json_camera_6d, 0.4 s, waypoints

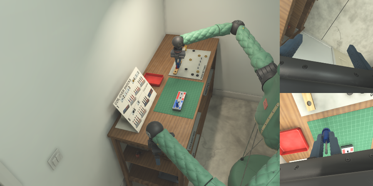R 316 -243 2023, 12 73 67, 92 16 -35, 15. L 100 335 1348, 13 73 67, -3 68 -73, 110. Base. Camera 1395, -12 -73 -67
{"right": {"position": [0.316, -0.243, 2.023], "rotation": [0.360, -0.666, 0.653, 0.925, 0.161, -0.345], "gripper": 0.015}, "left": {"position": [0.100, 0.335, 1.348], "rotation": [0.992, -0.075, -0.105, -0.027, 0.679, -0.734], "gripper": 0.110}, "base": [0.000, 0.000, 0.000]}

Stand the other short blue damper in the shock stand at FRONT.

{"right": {"position": [0.305, -0.115, 1.942], "rotation": [0.351, -0.668, 0.656, 0.928, 0.154, -0.340], "gripper": 0.000}, "left": {"position": [0.100, 0.335, 1.348], "rotation": [0.992, -0.074, -0.104, -0.026, 0.680, -0.733], "gripper": 0.110}, "base": [0.000, 0.000, 0.000]}
